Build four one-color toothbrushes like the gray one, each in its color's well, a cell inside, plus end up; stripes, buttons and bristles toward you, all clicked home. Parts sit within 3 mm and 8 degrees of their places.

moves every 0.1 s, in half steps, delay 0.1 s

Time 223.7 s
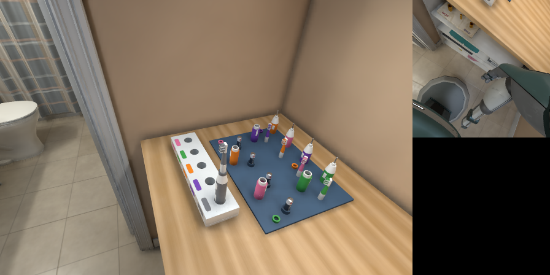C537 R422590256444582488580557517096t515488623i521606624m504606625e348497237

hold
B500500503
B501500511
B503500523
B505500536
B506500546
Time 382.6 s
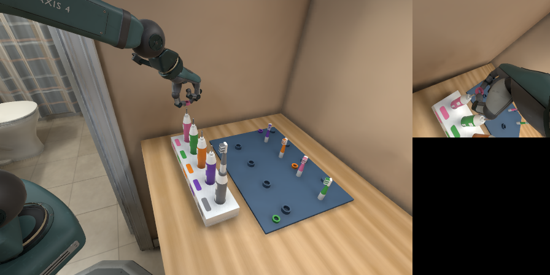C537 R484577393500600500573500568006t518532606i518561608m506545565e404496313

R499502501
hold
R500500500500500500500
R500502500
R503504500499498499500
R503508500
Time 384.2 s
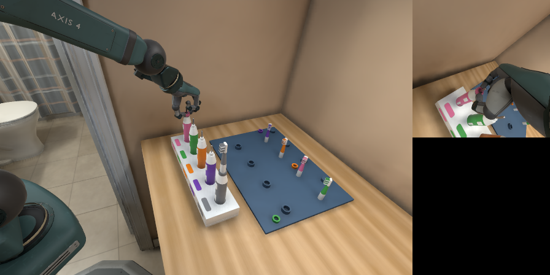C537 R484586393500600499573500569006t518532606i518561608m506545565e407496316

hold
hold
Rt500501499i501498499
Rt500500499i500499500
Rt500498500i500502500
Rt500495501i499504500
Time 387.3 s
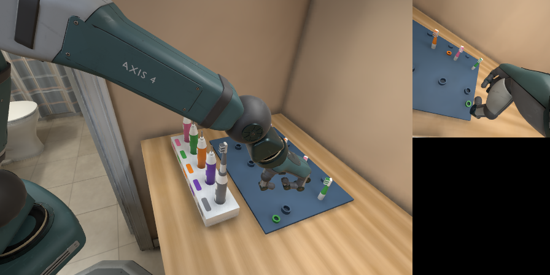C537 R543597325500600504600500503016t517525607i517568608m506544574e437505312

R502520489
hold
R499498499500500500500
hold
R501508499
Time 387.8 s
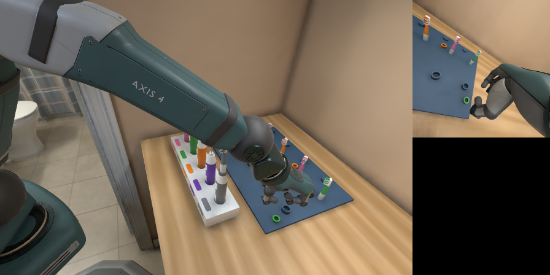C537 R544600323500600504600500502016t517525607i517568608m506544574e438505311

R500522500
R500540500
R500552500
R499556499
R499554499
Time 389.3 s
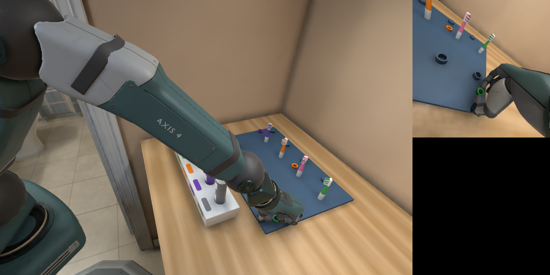C537 R544619323500600504600500502010t518529607i518564608m506544574e447511312

Rt500502500i500495500
Rt500502500i501494500
Rt500499499i501498499
Rt500502498i501497497m500500497
hold
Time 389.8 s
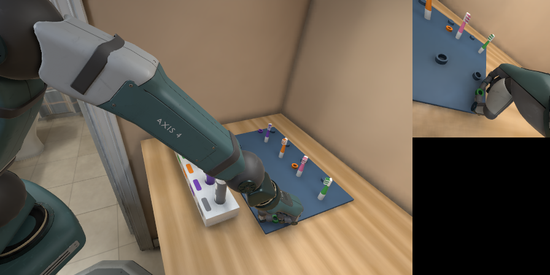C537 R544619323500600504600500502007t518530607i519559608m506544574e447511312

Rt500505498i500496498m500500497
R500496500t500503499m500500497
R500488500m500500497
R500476500m500500497
R499466501
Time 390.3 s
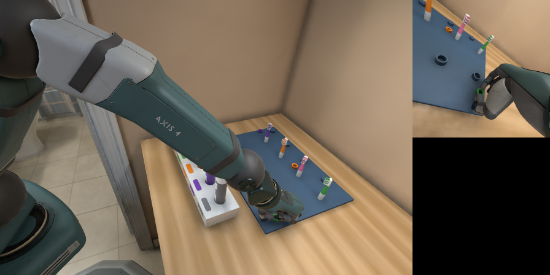C537 R544616323500600504600500502005t518532607i518560608m507544569e446510312

R493446505m500500497
R491422510500498500500
R480408520500496500500
R469406532500492500500
R459414543500490500500m500501499
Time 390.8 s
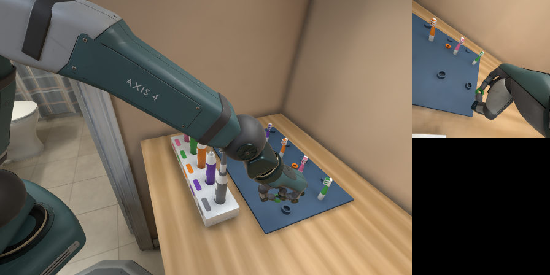C537 R540596327500600504600499506005t518532607i518560608m507544566e433503312

R448424555501488501500
R441438563500486503500
R438448570499484501500
R432460576500482500500
R428470581500480500500
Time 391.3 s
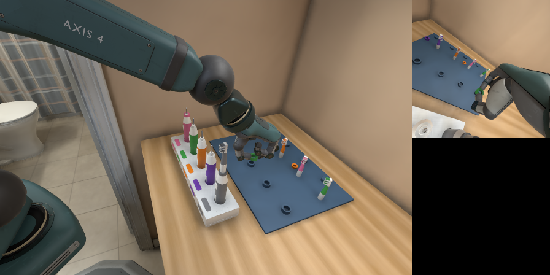C537 R523579343500600503598500519006t518532607i518560608m507545565e415497312

R425476581501478501500
R425480581500478503500
R426482584501478501500
R424482585501476501500
R426486584501476501500
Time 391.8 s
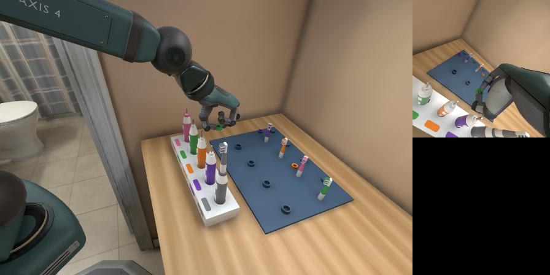C537 R505574361499600503593500537006t518532607i518560608m507545565e405495311

R428492581501476501500
R440506567500478500500
R459524546500486500500
R478526528501494501500
R490514515
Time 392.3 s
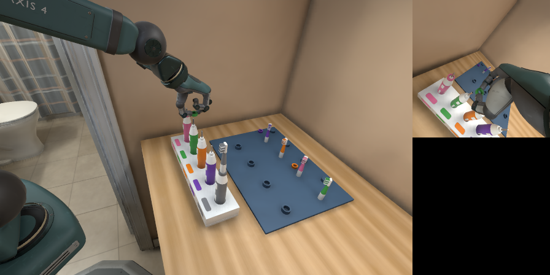C537 R490576377498600503585500553006t518532607i518560608m507545565e400495309

hold
R499502501
hold
R501502501500498500500
R503504503499498499500
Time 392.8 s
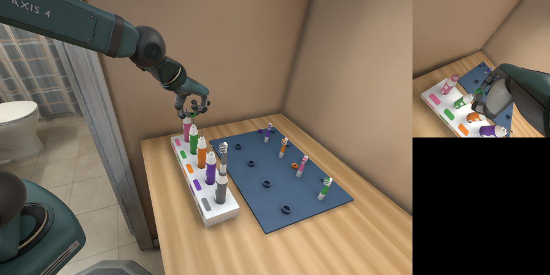C537 R490577378498600503585500553006t518532607i518560608m507545565e400495309

R503508503
R501510501
R500512500
R500512500
R500514500
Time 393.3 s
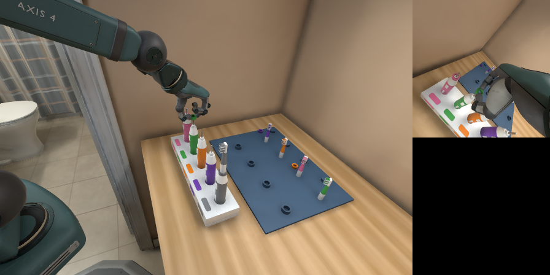C537 R490580378499600503584500554006t518532607i518560608m507545565e401495310

R500518500
R500524500
R500526500
R500524500
R500516500
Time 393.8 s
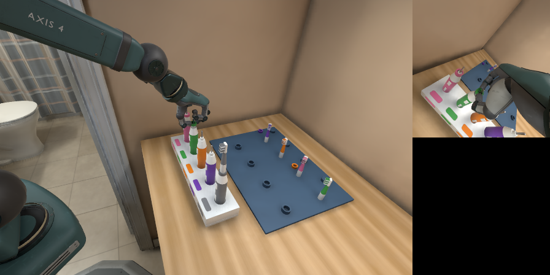C537 R490586378499600503584500554006t518532607i518560608m507545565e403495312

R500508500
hold
R500502500
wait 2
Rt500501500i501497499
Rt500500501i500499500
Rt500498500i500502500
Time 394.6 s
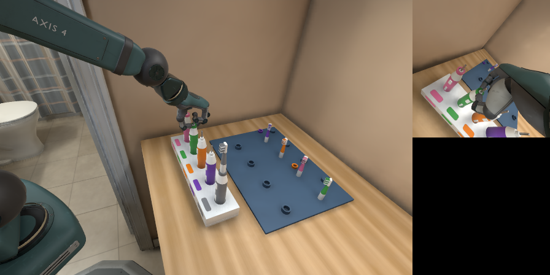C537 R490586378499600503584500554006t518532607i518560608m507545565e404495312

Rt500495501i499504500
Rt499492500i499509499m500499502
Rm500499505
Rt499498499i499504499m500499507
Ri500501500m500500506
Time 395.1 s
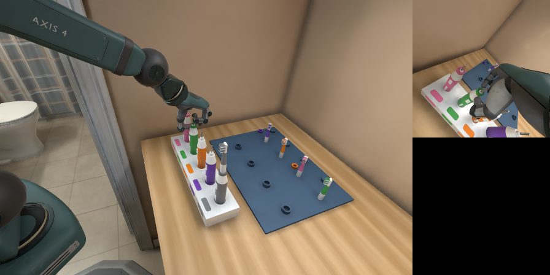C537 R490587378499600503584500554018t517524607i517569608m507544569e404495312

R503488500m500500504
R506466500
R525450499500502497500t498491501i499509500m500500502
R556446497501506496500
R586458496502510494500
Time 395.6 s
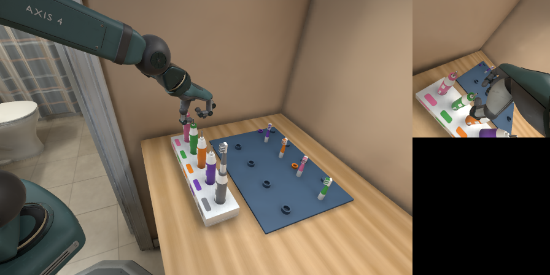C537 R496577378500600503585498552026t516518607i516576608m507544574e404495312

R603478495504512493500t500497500
R610498494504512493500i500501500
R610514491504512490500
R608526489503510487500
R607536488503508487500
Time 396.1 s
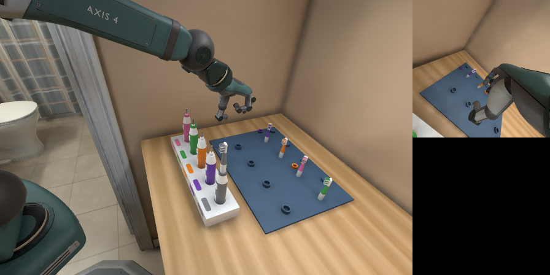C537 R525577377508599506590490543031t516515607i516578608m507544575e422499320

R604542488502508489500
R604548488502508489500
R603548490503508487500
R601548488502508489500
R600548490502506489500
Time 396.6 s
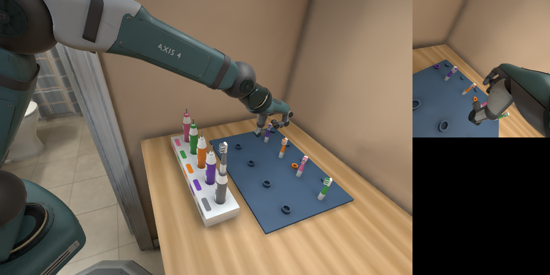C537 R553589375517598508591481536031t516515607i516578608m507544575e443510326

R600548490501506490500
R589544491502506491500
R566534492
R542520495501502496500
R518508498
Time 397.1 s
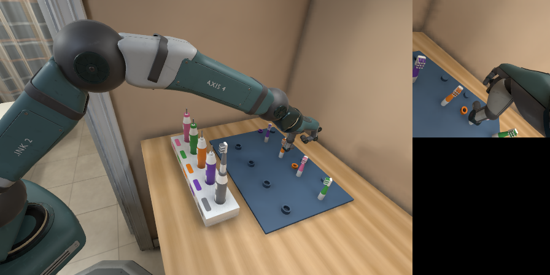C537 R574599374522597508592476532031t516515607i516578608m507544575e458524329

hold
hold
hold
R500514500
R500530500
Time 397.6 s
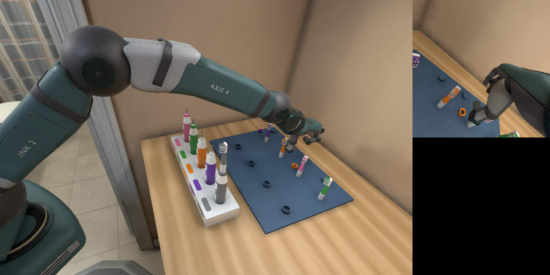C537 R574600374523597508592475532031t516515607i516578608m507544575e459524329

R500544500
R500552500
R499552499
R499546499
R500534497
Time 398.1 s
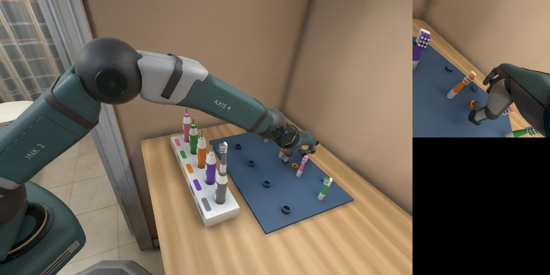C537 R574613374523597508592475532031t516515607i516578608m507544575e462529331

R501524499
R508512500500500500500
R517504499
R521500497500502500500
R520500496
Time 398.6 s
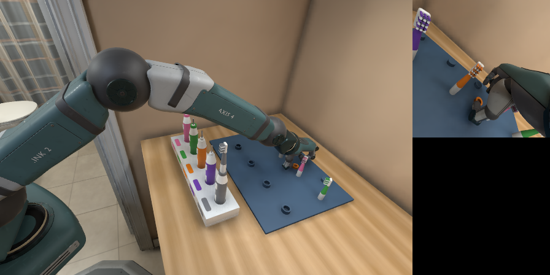C537 R577616373523597508592475531031t516515607i516578608m507544575e465532331

R520500496
R521500497
R521500497500502500500
R518500498
hold
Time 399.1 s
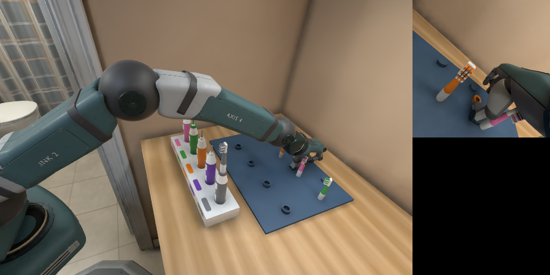C537 R582616373523597508592476530031t516515607i516578608m507544575e468537331

R497496500t501504499i501494500
R494482500t501505500i500499500
R496462499499500504500t500503499i500497499m500500498
R498444496494500516500t500504500i500495500m499500500
R495436493493500526500i500495500
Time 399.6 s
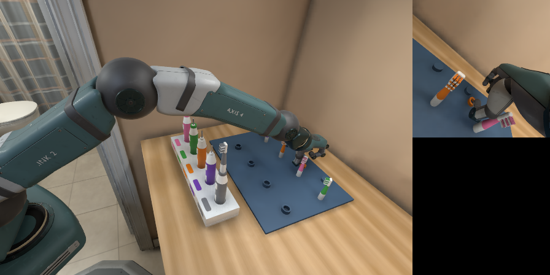C537 R582609372518598506593481531024t516520607i516574607m506544574e467535331

R492438491492502527500t501503500i501495501m500500501
R491448489492502525500i501497500
R492476491495500517500t500502500
R494502495498500509500t500503500i500499500
R497510497t500501499i500497499m500500499
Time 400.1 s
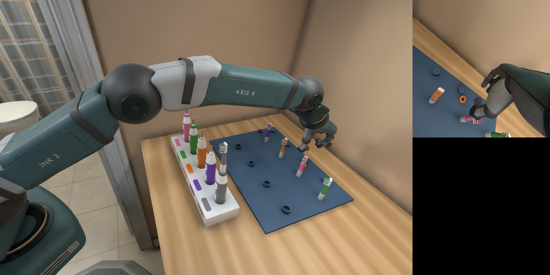C537 R579599370501600500595499530018t517524607i518569608m506544574e468537331

Rt501502500i500499500m500499500
Rt500501499i500498499m500500499
Rt500501500i500501500m500500501
R500502500501502501500
R499508504509510502500
R498516509514518502500
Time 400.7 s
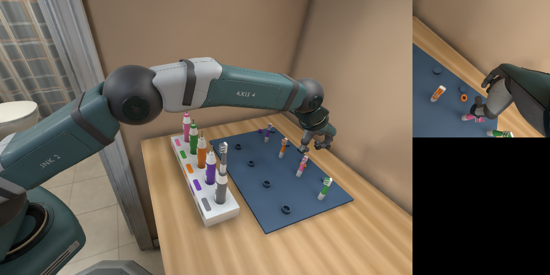C537 R579601370499600502596500527015t517526606i517568607m506544575e469538331

R498522509511514502500
R499532504
R500544500
R500550500
R499550499
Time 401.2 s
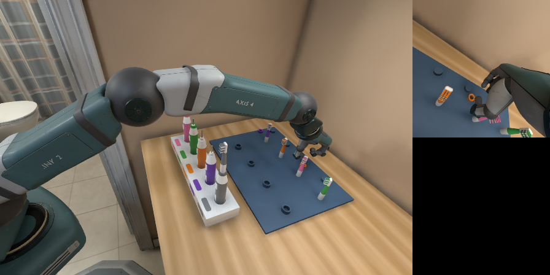C537 R579611371498600507598500521015t517526606i517568607m506544575e470540331

R500546500
R500536500
R500524500
R500512500
hold
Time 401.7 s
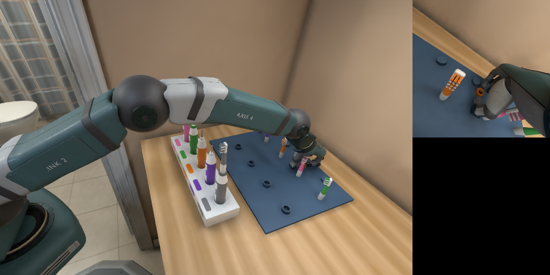C537 R579619371498600507598500521015t517526606i517568607m506544575e471542332

hold
Rt500505500i500496500
hold
Ri500496500
Rt501502500i501496500
Ri501496500
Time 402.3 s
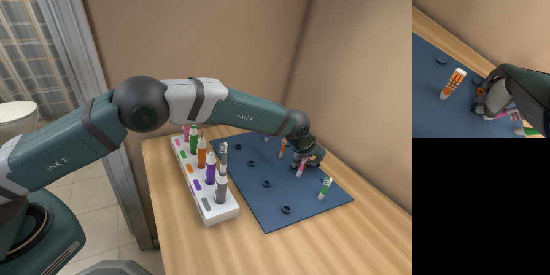C537 R579619371498600507598500521008t517531606i518564607m506544575e471542332

Rt500497500i500495500
Rt500498500i499500500
Rt500501499i500499499m500500498
Rt500505499i500497499m500500497
Rm500500497
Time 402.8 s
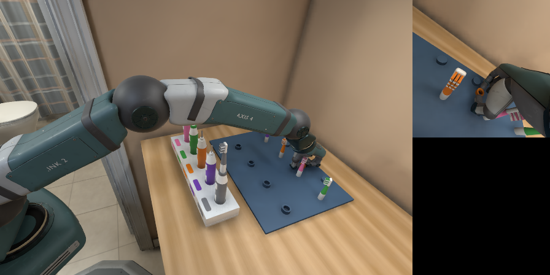C537 R579619371498600507598500521008t518529606i518561607m506544574e471542332

Rm500500497
Ri501496499m500500497
R500496500t501504498i501496498m500500497
R500490500m500500497
R499478499t500503499m500500497
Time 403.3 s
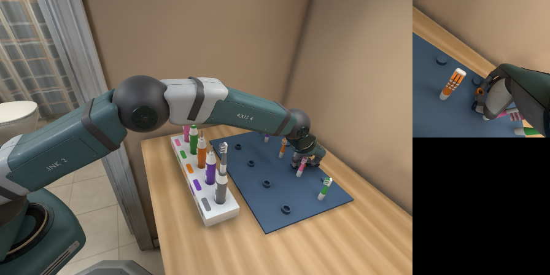C537 R579619371498600507598500521005t518532606i518560608m506544569e471542332

R496466499
R483450498m500500497
R464432498
R443424495500498500500
R425430494
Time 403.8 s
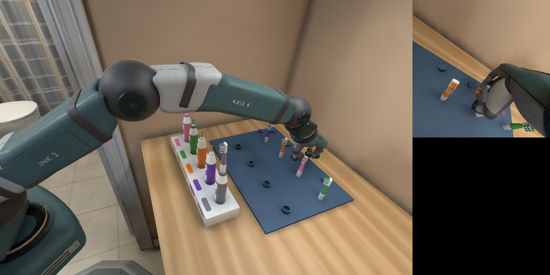C537 R573605370499600508598500521005t518532607i518560608m506544565e463529330

R413440492499496501500
R407448493499496501500
R403454491499496501500
R400460492499496501500
R399462493499496501500
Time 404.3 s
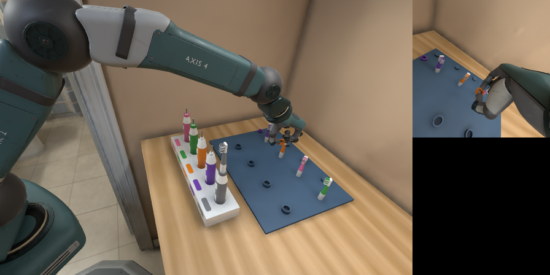C537 R549591368499600507597499525005t518532607i518560608m506544565e441509324

R399462493500496503500
R399462493500496503500
R399462493499494501500
R401462494499492501500
R402462493499494501500
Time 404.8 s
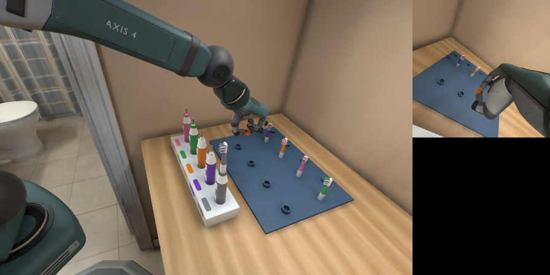C537 R522580365499600507596499529005t518532607i518560608m506544565e417498316

R402466493500494503500
R403474494500492503500
R423490496499494501500
R450512499499496501500
R475522501
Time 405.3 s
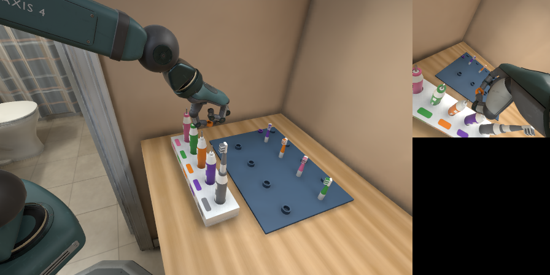C537 R499574362498600507594499535005t518532607i518560608m506544565e398495308

hold
hold
R499500501500500500500
hold
R500500500
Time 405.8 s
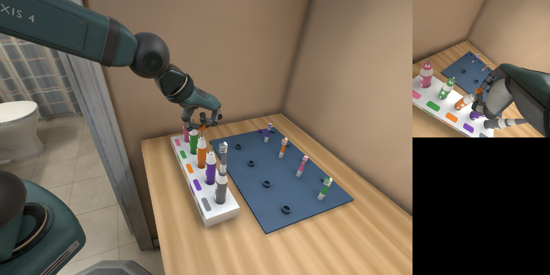C537 R496577362498600507594500535005t518532607i518560608m506544565e397495308

R500502500500498500500
R501504501499496499500
R501506501497496497500
R500508500
R500510500
R500512500500500500500
